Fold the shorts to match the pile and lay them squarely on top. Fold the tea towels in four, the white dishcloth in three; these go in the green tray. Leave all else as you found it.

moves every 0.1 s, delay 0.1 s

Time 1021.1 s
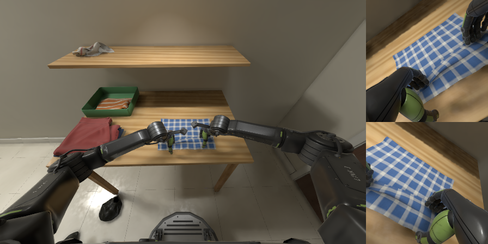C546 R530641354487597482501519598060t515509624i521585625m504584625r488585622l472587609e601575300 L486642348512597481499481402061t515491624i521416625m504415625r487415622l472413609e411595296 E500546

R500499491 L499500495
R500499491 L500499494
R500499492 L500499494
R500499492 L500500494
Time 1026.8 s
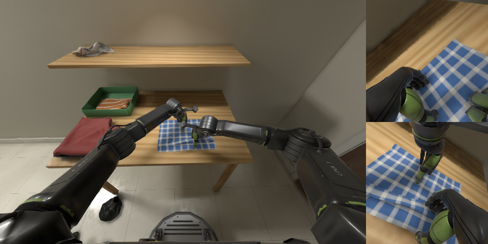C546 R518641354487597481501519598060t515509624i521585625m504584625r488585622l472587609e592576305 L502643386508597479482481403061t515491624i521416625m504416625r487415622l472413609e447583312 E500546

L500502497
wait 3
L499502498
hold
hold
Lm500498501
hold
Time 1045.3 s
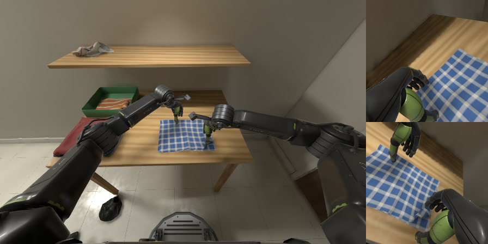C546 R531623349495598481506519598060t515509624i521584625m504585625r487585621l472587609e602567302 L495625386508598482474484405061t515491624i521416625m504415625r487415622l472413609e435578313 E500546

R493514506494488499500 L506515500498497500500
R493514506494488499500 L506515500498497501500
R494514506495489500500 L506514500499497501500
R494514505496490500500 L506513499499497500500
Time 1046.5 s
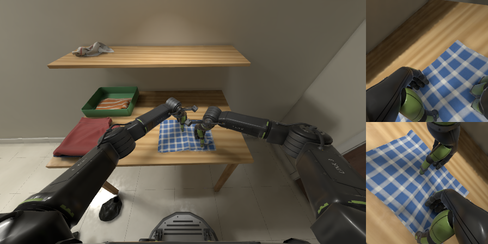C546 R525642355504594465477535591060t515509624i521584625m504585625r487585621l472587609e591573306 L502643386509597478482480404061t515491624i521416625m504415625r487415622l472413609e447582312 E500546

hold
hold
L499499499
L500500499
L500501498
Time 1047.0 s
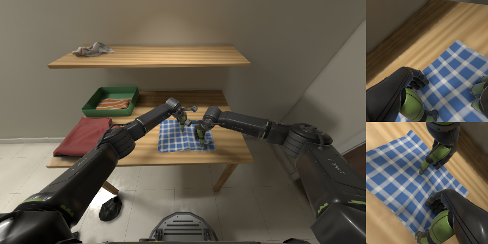C546 R525642355504594465477535591060t515509624i521584625m504585625r487585621l472587609e591574306 L502643387509597478482480404061t515491624i521416625m504415625r487415622l472413609e447582312 E500546

L500502498
L499503498
hold
hold
hold
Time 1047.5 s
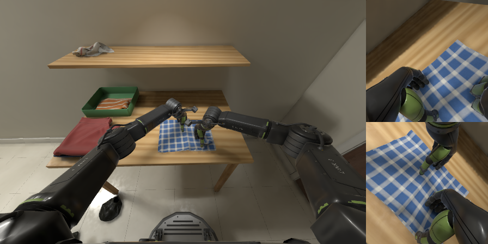C546 R525642355504594465477535591060t515509624i521584625m504585625r487585621l472587609e591574307 L502644387509597479482481403060t515491624i521416625m504416625r487415622l472413609e447582312 E500546

L499503497
hold
Lm500498501
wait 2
R502499498
R503500496
R504501495 Lm500497501
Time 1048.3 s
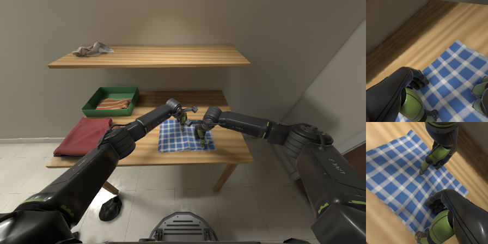C546 R526642355504594465478535591060t515509624i521584625m504585625r487585621l472587609e592574306 L502644387509598480482481403060t515491624i521416625m504416625r487415622l472413609e447583312 E500546

R504501495 Lm500497502
R504500495
R505500495
R505500495
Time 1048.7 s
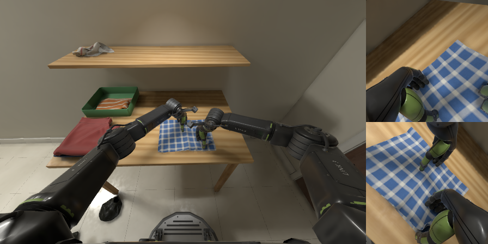C546 R528642353504594465478534591060t515509624i521584625m504585625r487585621l472587609e594574305 L502643387509598480482482403060t515491624i521416625m504416625r487415622l472413609e447583312 E500546

R505499494 L499503497
R505499494
R505499494 Lm500496501
R505499494 L499502497
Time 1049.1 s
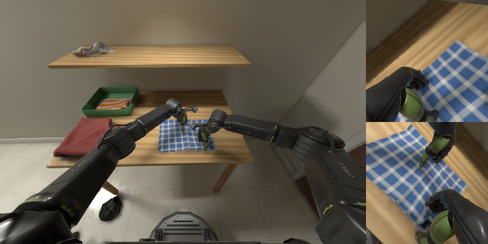C546 R530642350504594465477534591060t515509624i521584625m504585625r487585621l472587609e597574303 L502643387509598480482482403060t515491624i521416625m504416625r487415622l472413609e447583312 E500546

R506499494
R506499494
R506499493 L499503497m500496501
R507499493
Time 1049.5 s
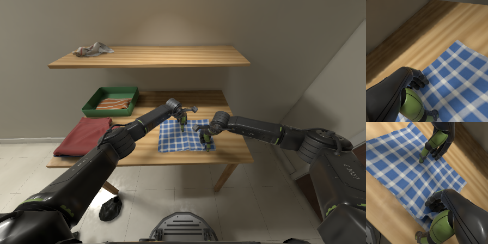C546 R533642348504594466478534591060t515509624i521584625m504585625r487585621l472587609e600573301 L502643387509598480482481403061t515491624i521416625m504416625r487415622l472413609e447582312 E500546

R506499493 L499502497
R506499494
R506499494
R506499493
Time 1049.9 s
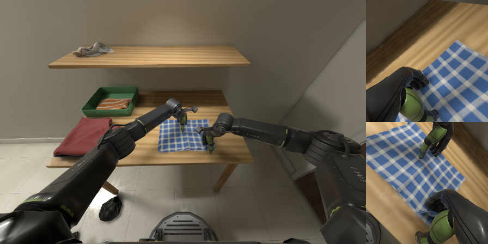C546 R536642345504594465477534591060t515509624i521584625m504585625r487585621l472587609e603573299 L502643387509597479482481403061t515491624i521416625m504415625r487415622l472413609e447582312 E500546

R507499493
R506499494
R506499494
R506499494
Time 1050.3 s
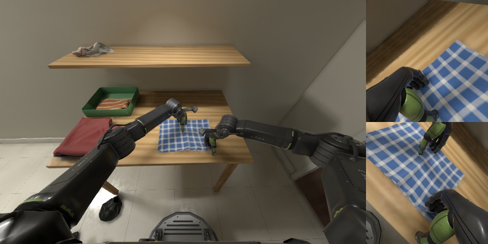C546 R539642343504594465477534591060t515509624i521584625m504585625r487585621l472587609e606572296 L502643387509597479482481403061t515491624i521416625m504415625r487415622l472413609e447582312 E500546

R505499494
R505499494
R505500494
R505499495
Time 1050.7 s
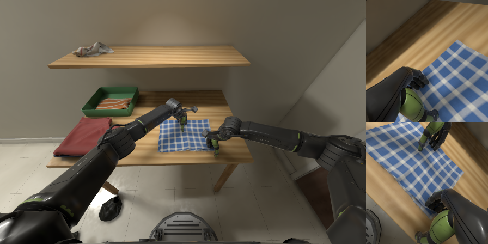C546 R542642340504594466477534591060t515509624i521584625m504585625r487585621l472587609e609572294 L502643387509597479482481403061t515491624i521416625m504415625r487415622l472413609e447582312 E500546

R505499495r501501501
R504499495
R503499495
R504498495
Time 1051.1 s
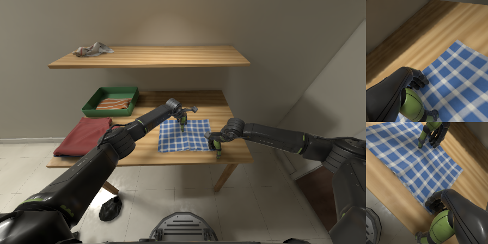C546 R544642338504594465477534591060t515509624i521584625m504585625r488586622l472587609e611572292 L502643387509597479482481403061t515491624i521416625m504415625r487415622l472413609e447582313 E500546

R504498495
Rr499499500
hold
hold
R499489500 L499493498
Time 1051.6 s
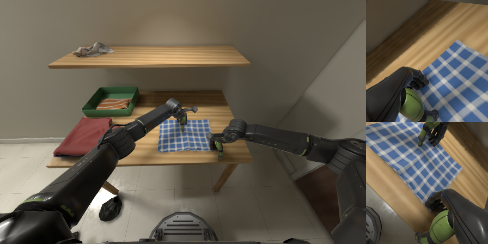C546 R545642337504594465477534591060t515509624i521584625m504585625r487585622l472587609e612571291 L502643387509597479482481403061t515491624i521416625m504415625r487415622l472413609e447582313 E500546

R500479499 L499483498
R500478499501503500500 L499478499m500499500
R499482498503506500500 L498480498501500500500m500502499
R499484497504508500500 L497481497m500503499
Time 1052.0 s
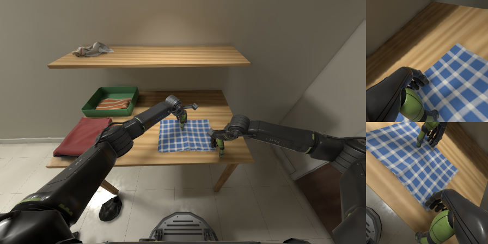C546 R545635337502594466480533592060t515509624i521584625m504585625r487585622l472587609e614568290 L502637386509597479482481404062t515491624i521416625m504412626r487415622l472413609e444580313 E500546

R499485497504510501500 L496481497501501500500
R499485497505512501500 L495481497501501499500
R499485496505512500500 L494481496
R498485495505512500500 L492480494501500500500
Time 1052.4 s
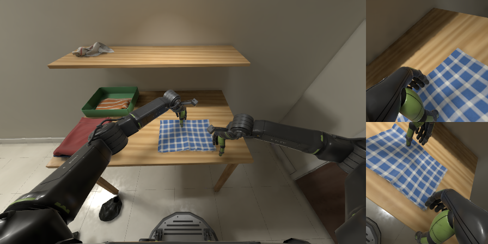C546 R545628336496596474495526596060t515509624i521584625m504585625r487585622l472587609e615567289 L500629386509598481481483403061t515491624i521416625m504415625r487415622l472413609e439578314 E500546

R498485494506513501500 L490480493502501500500
R498486493506513501500 L488482492
R498487492505513500500 L486482492501501499500
R497488492505513500500 L484483491
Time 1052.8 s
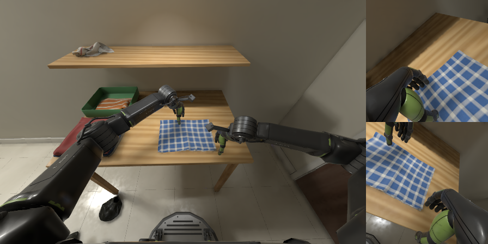C546 R545622335491598484515517597060t515509624i521584625m504585625r487585622l472587609e616566289 L496621383509598483480485403061t515491624i521416625m504415625r487415622l472413609e431576313 E500546

R496489492505513501500 L483485490502500500500e481501495
R496491491505513501500 L483487489
R496492491505512500500 L482489489501501500500
R496493491505512500500 L482491489
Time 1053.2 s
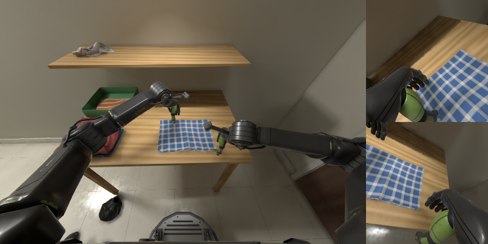C546 R543618332488599494534510594060t515509624i521584625m504585625r487585622l472587609e614568290 L489615379509598485480488403061t515491624i521416625m504415625r487415622l472413609e421576311 E500546

R496495491505511500500 L482493489501501499500
R496496491504510500500 L482494489
R496497491504510500500 L482495489501500500500
R496498490504509500500e490499510 L482497489501500500500
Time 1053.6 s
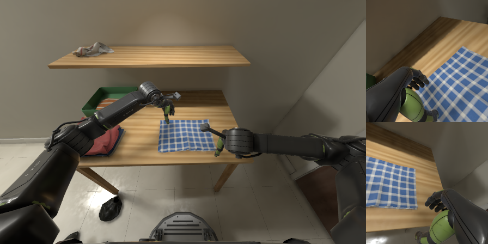C546 R542616329487599504549503587060t515509624i521584625m504585625r487585622l472587609e610570294 L481612375510599487479489403061t515491624i521416625m504415625r487415622l472413609e413576307 E500546

R497499491503508500500e492495510 L484498489
R498499495502505500500e494495507 L490498493
R499499498
hold
